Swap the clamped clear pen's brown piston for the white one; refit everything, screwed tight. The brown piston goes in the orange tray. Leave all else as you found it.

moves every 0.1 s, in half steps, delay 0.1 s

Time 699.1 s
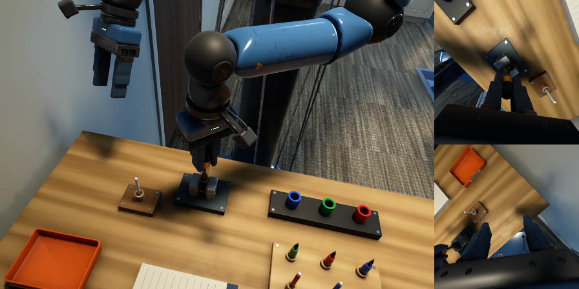C547 R452597379479591463429512570059e503544471 L503616348500600500421500439020e574554386

L503498500500394500500
L503498500500394500500
L503498500500392500500
L503498500500392500500
L504498502500394500500
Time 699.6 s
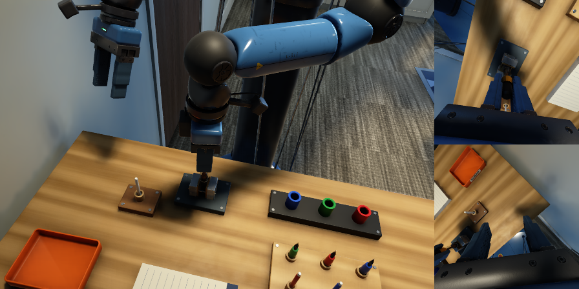C547 R453597378479591463429512570059e503544471 L503616348500600500511500401020e574554386

L504498502500394500500
L504498502500392500500
L502498503500392500500
L502498503500394500500
L502498503500394500500
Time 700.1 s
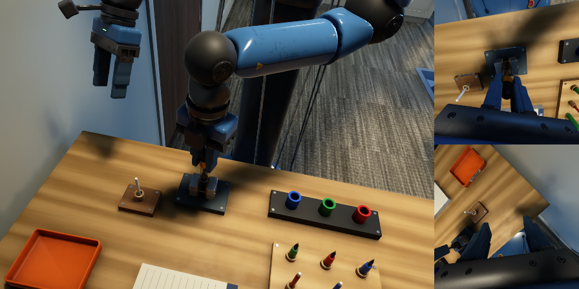C547 R453597378479591463429512570059e503544471 L503616348500600499591500458020e574554386

L502498503500392500500
L502498503500392500500
L501498504500394500500
L500498503500394500500
L500498503500394500500
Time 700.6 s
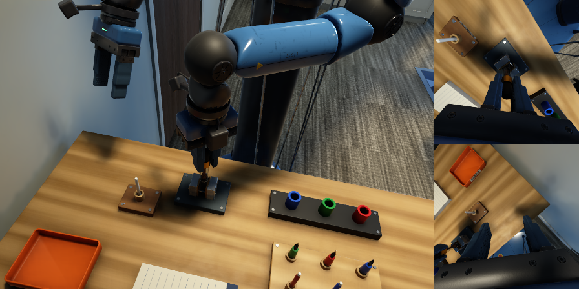C547 R453597378479591463429512570059e503544471 L503616348500600499583500556020e574554386

L500498503500392500500
L500498503500392500500
L500498503500394500500
L498498501500418500500
L498498501500460500500
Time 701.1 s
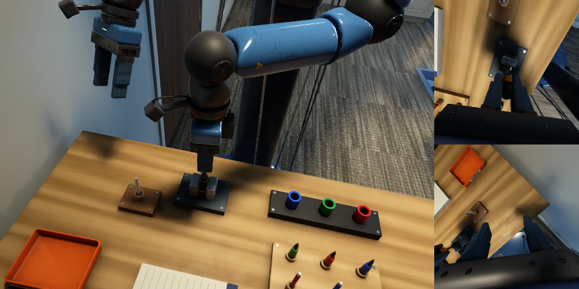C547 R453597378479591463429512570059e503544471 L503616348501600500495500600020e574554386

hold
hold
L498498501500502500510
L498498501500502500509
hold
hold
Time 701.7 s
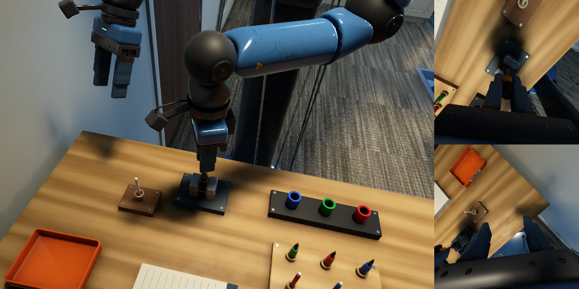C547 R453597378479591463429512570059e503544471 L503616348501600500478500598020e573554386

hold
L500500500500500500500
L502500499500508500500
L502500499500546500500
L500500500500586500500
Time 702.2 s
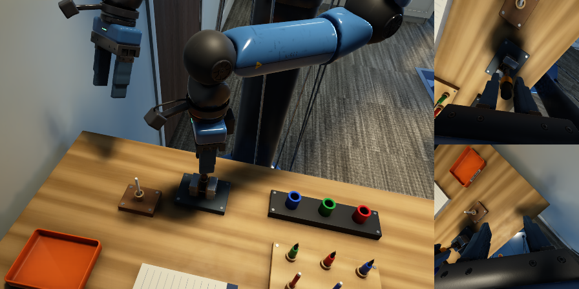C547 R453597379479591463429512570059e503544471 L503615348501600500486500599029e573554386

L500500500500602500500
L500500500500606500500
L501500502500608500500
L501500502500608500500
L500500500500606500500
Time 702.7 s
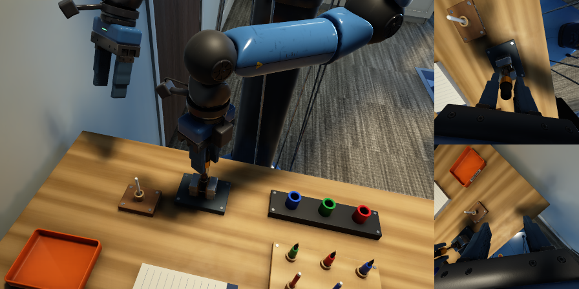C547 R453597378479591463429512570059e503544471 L503616348500600499574500567029e574554386

L500500500500606500500
L500498500500606500500
L500498500500608500500
L500500500500608500500
L500500500500606500500
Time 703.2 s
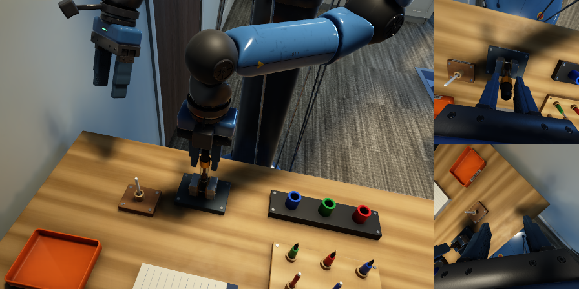C547 R453597378479591463429512570059e503544471 L503615348500600499596500471029e574554386

L500500500502606499500
L500500500500608500500
L500500500500608500500
L500500500500606500500
L500498500500606500500
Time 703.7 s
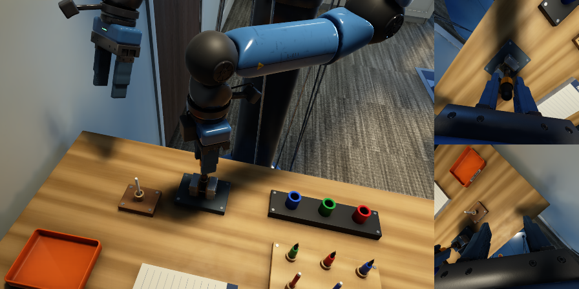C547 R453597378479591463429512570059e503544471 L503616348500600500525500403029e574554386

L500498500500608500500
L500500500500608500500
L500500500500606500500
L500500500500606500500
L500500500500608500500
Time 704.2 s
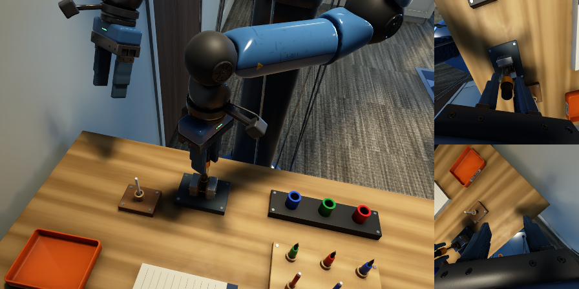C547 R453597378479591463429512570059e503544471 L503616348500600501430500428029e573554386

L501500502498608501500
L501498502498606501500
L500498500500606500500
L500500500500608500500
L500500500500608500500
